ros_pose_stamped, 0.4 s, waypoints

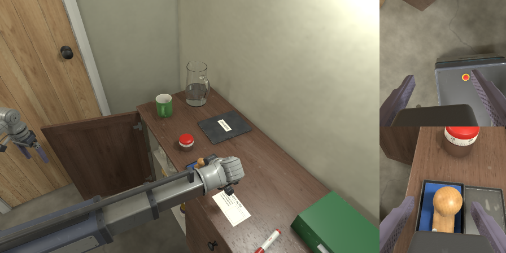R 547 -533 842, 47 48 -74, 71 -70 0, 80. L 460 169 781, 0 0 -100, 0 -100 0, 80. Camera 18 -635 1567, 70 19 -69, 26 -97 0
right_pose: {position: {x: 0.5473, y: -0.5334, z: 0.8424}, orientation: {x: -0.861, y: -0.360, z: -0.332, w: 0.139}}
right_gripper: {position: 0.0800}
left_pose: {position: {x: 0.4602, y: 0.1691, z: 0.7814}, orientation: {x: -1.000, y: 0.000, z: 0.000, w: 0.001}}
left_gripper: {position: 0.0800}

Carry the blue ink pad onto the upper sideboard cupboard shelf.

right_pose: {position: {x: 0.5467, y: -0.5341, z: 0.8255}, orientation: {x: -0.879, y: -0.367, z: -0.281, w: 0.117}}
left_pose: {position: {x: 0.4602, y: 0.1693, z: 0.7816}, orientation: {x: -1.000, y: 0.000, z: 0.000, w: 0.000}}
